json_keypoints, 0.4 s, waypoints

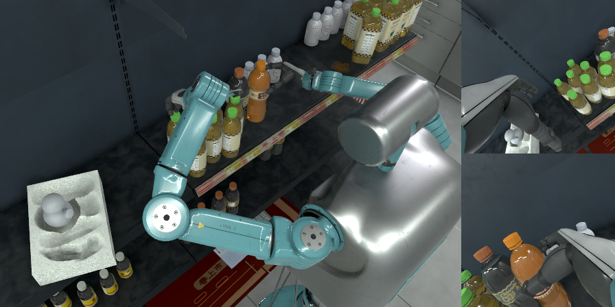R 576 -201 181, 47 81 -34, 87 -50 0, 96, tips 15 -10 124, 21 103 125, 4 104 125. L 465 216 349, 0 0 -100, -100 0 0, 96, tips 15 12 123, 21 -106 124, 4 -106 125. Camera -167 674 1197, 45 -44 -78, -67 -75 4
{"right": {"points": [519.9, -298.9, 222.5, 525.9, -172.3, 181.2, 626.5, -230.1, 181.6], "thumb": [15.4, -10.2, 123.7], "index": [21.2, 103.4, 125.0], "middle": [4.1, 103.8, 125.3]}, "left": {"points": [464.9, 216.4, 469.3, 406.9, 216.4, 349.3, 522.9, 216.4, 349.3], "thumb": [15.2, 12.0, 123.1], "index": [21.2, -105.6, 124.2], "middle": [4.1, -106.2, 125.3]}}

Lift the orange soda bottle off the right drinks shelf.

{"right": {"points": [526.0, -288.2, 217.6, 532.3, -161.7, 176.2, 632.7, -219.8, 176.7], "thumb": [15.3, -10.9, 123.9], "index": [21.1, 104.3, 125.1], "middle": [4.1, 104.0, 125.3]}, "left": {"points": [464.6, 216.3, 469.5, 406.6, 216.2, 349.5, 522.6, 216.2, 349.5]}}
